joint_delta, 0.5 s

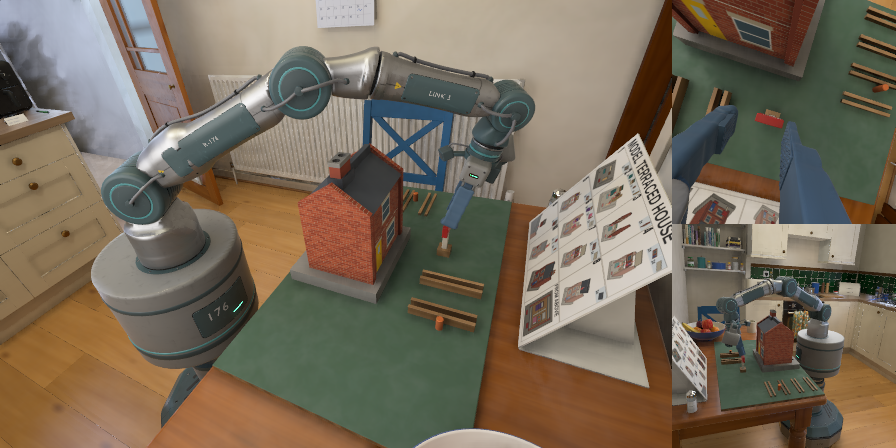R joints -35 58 49 6 87 24, 567 411 879, -28 -6 -96, -17 99 -1, 56. Torso joints 87. Base. Camera 774 -278 1341, -52 63 -57, 81 58 -9

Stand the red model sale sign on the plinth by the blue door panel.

R500504501500495499500
